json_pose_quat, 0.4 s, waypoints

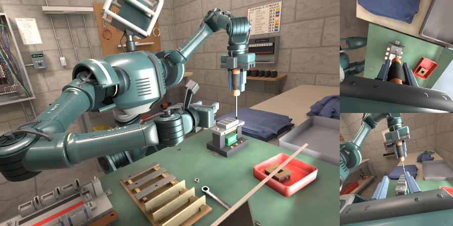R 398 -74 220, -4 100 -5, 100 4 0, 44. L 424 129 233, 0 0 -100, 97 -25 0, 33. Base. Camera 643 -582 401, -58 75 -33, 81 58 -10
{"right": {"position": [0.398, -0.074, 0.220], "rotation": [0.496, -0.504, -0.522, -0.477], "gripper": 0.044}, "left": {"position": [0.424, 0.129, 0.233], "rotation": [0.000, 0.791, 0.612, -0.001], "gripper": 0.033}, "base": [0.000, 0.000, 0.000]}

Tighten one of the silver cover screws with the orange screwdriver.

{"left": {"position": [0.421, 0.129, 0.224], "rotation": [0.001, 0.913, 0.407, 0.000], "gripper": 0.000}}
